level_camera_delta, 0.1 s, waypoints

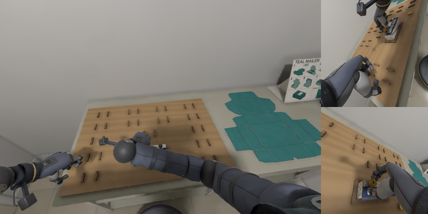R -99 597 286, 0 100 0, 28 0 96, 26, tips 14 25 124, 24 67 125, 6 67 125, -10 42 56, -22 42 51. L -355 564 164, 0 100 0, -53 0 -85, 18, tips 17 -24 106, 17 -70 108, 6 -44 74, -10 -41 66, -21 -39 60. Base. Camera 1550, 0 73 68, 100 0 0

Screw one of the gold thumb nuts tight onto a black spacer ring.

R500500500500481500509t501496500i500504500m500505500r500499506l500498505 L500500500500498500501t499500500i500500500m500500500r500500500l500500500 B500500500
